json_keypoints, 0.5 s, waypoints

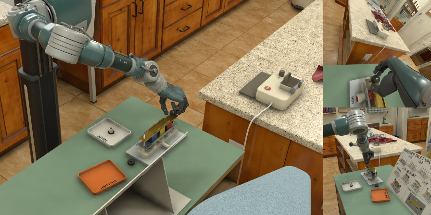R 536 71 962, 1 4 -100, 63 77 4, 29, tips 14 25 124, 24 69 125, 7 69 125, -10 41 66, -21 39 60. Base. Camera 1312 -1154 2045, -45 67 -59, 81 59 5
{"arm": {"points": [534.7, 66.4, 1081.7, 520.4, 51.9, 960.9, 551.5, 89.7, 962.7], "thumb": [14.5, 24.7, 124.1], "index": [24.1, 68.6, 125.2], "middle": [6.5, 68.7, 125.1], "ring": [-9.6, 40.7, 66.0], "little": [-21.0, 38.7, 59.8]}, "base": [0.0, 0.0, 0.000]}

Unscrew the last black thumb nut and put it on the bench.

{"arm": {"points": [533.2, 70.0, 1082.2, 513.5, 66.4, 961.4, 560.8, 77.2, 963.1], "thumb": [14.5, 25.0, 123.9], "index": [24.0, 68.6, 125.2], "ring": [-9.7, 40.8, 65.5], "little": [-20.7, 38.6, 59.8]}, "base": [0.1, 0.0, 0.000]}
